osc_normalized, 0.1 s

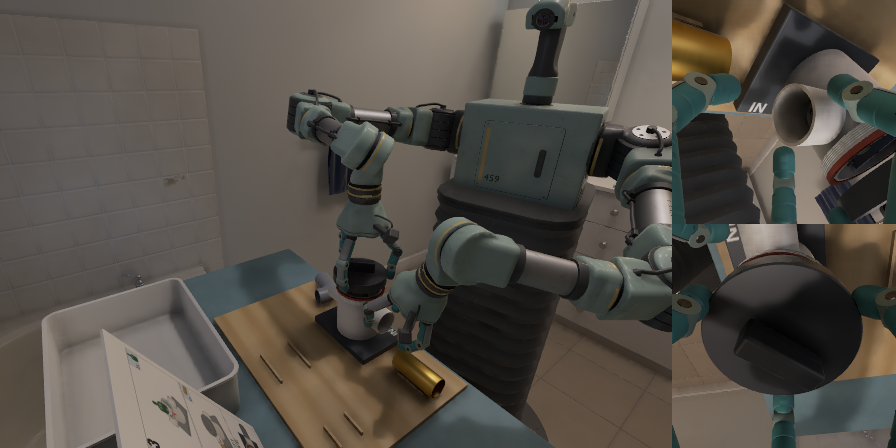R 485 -157 158, 0 0 -100, 58 -81 0, 98, tips 0 -59 146, 49 27 146, -49 28 146. L 506 -68 91, -13 -48 -87, 73 -63 25, 66, tips 0 41 147, 35 -21 147, -35 -20 147. Base. Camera 1000 179 525, -73 -56 -40, -62 78 3

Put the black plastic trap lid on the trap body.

[0.000, 0.000, 0.000, 0.000, 0.000, 0.000, -0.17, 0.000, 0.000, 0.000, 0.000, 0.000, 0.000, 0.000, 0.000, 0.000, 0.000, 0.000, 0.000, 0.000, 0.000, 0.000, 0.07, 0.000, 0.000, 0.000, 0.000, 0.000, 0.000, 0.000, 0.000, 0.000, 0.000, 0.000, 0.000]
